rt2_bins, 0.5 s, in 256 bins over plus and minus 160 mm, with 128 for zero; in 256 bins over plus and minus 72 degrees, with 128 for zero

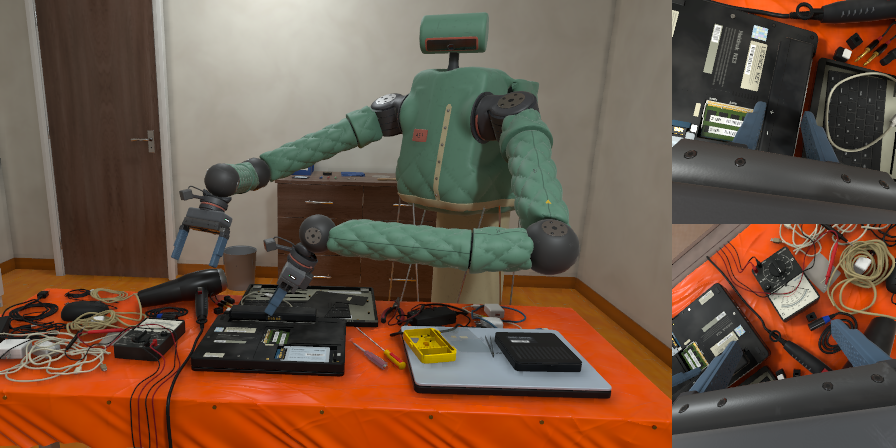R 945 -98 171, 49 18 -85, 35 -94 0, 110. L 833 67 73, 36 -36 -86, -70 -71 0, 45. Camera 1463 961 530, -66 -71 -23, -74 68 2

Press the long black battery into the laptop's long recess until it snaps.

0 128 128 128 128 128 128 0 125 121 123 128 128 128 179
